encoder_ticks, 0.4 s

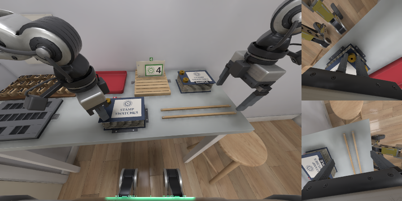R joints 131 64 -120 120 -72 88 -43, 363 -271 100, 0 0 -100, -100 -8 0, 110. L joints 124 48 -113 134 -72 77 29, 301 154 72, 0 -1 -100, 77 64 0, 24. Torso joints 252. Base. Head 0 49. Camera 118 0 342, 66 0 -75, 0 -100 0
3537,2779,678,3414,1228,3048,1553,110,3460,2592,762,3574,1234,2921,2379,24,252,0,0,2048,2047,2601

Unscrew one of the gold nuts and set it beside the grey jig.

3537,2780,678,3415,1228,3048,1554,110,3516,2573,705,3574,1257,2887,2945,12,251,0,0,2048,2045,2600
